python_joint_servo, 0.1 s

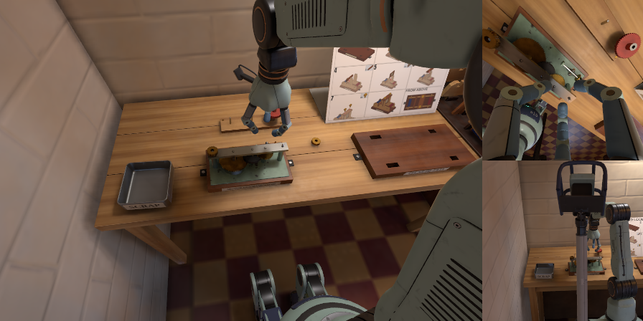R joints -12 6 100 -3 62 90, 426 83 156, 1 0 -100, 22 -98 0, 41, tips 0 -28 146, 25 15 146, -25 14 146. Torso joints 158. Base. Camera 52 200 575, 55 -8 -83, -14 -99 0
arm.servo_j([-0.202, 0.101, 1.751, -0.049, 1.090, 1.572])
arm.gripper.move(0.041)
arm.move_thumb(0.000, -0.028, 0.146)
arm.move_index(0.025, 0.015, 0.146)
arm.move_middle(-0.025, 0.014, 0.146)
torso.move(0.158)
base.move(0.000, 0.000, 0.000)

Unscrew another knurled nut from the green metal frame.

arm.servo_j([-0.320, 0.112, 1.736, -0.062, 1.104, 1.938])
arm.gripper.move(0.042)
arm.move_thumb(0.000, -0.029, 0.146)
arm.move_index(0.025, 0.015, 0.147)
arm.move_middle(-0.025, 0.015, 0.147)
